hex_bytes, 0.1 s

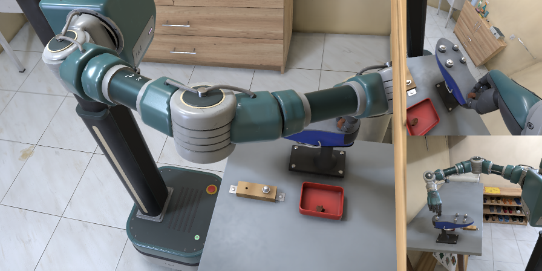R 200 691 539, 1 100 0, -25 1 97, 4, tips 16 33 124, 16 61 126, 7 44 70, -10 40 62, -21 40 56. Base. Camera 896, -12 78 61, 99 16 0

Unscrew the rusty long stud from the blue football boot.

7FC8047FE7F07FC564FFF8008008008008008008008017F3800800800800800800800800800
